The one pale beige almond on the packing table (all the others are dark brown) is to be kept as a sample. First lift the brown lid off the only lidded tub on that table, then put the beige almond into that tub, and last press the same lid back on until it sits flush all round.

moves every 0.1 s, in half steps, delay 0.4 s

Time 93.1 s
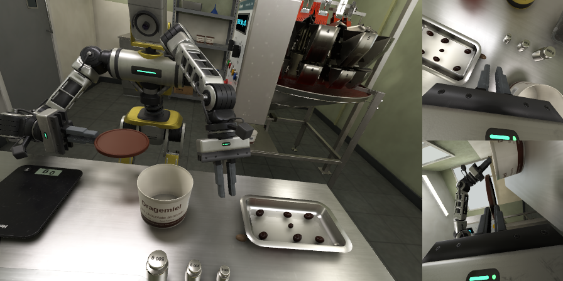C529 R432577377600500496500600500009e353604441 L518581341522587455405510472014e474517428

L503500499499496502500
L503504495496482499500
L506508492495474497500
L503506495497482498500e494514494
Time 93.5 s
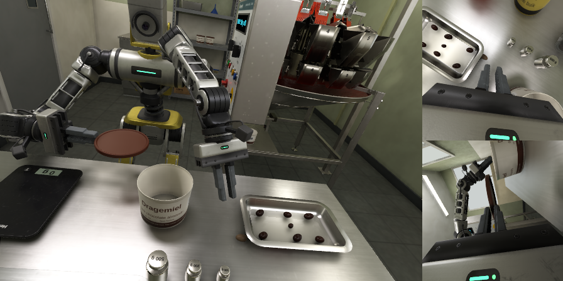C529 R432577377600500496500600500009e353605441 L519582340528585456409510460014e473518428

L503502499
L502498501499498502503e511490502
L504504498497486501500
L507508493494472498500
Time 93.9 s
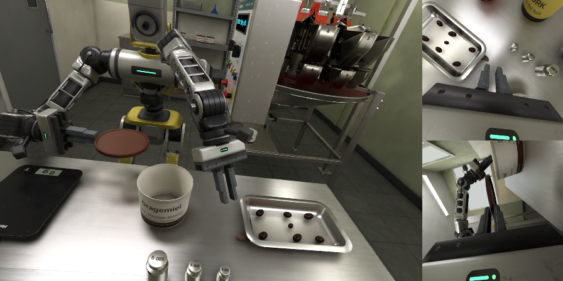C529 R432577377600500496500600500009e353604441 L520584339535584458415509449014e472521427

L507512493492466497500
L507510493492464497503
L509510494492464497500
L509510494492466497500
